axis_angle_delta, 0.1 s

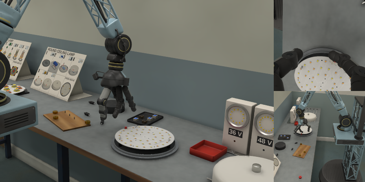R 517 -126 103, -17 -2 -98, 98 10 -17, 54, tips 0 -48 176, 30 125 157, 0 30 178, -30 125 157. Camera -480 -1001 570, 77 58 -27, 61 -80 2

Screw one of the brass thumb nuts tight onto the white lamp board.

position: 0.7 3.6 -0.5; rotation: 0.03 -0.07 1.00 20.6; gripper: 4.0; thumb: 0.0 1.2 0.0; index: 0.0 0.0 0.0; middle: 0.0 -0.4 0.0; ring: 0.0 0.0 0.0
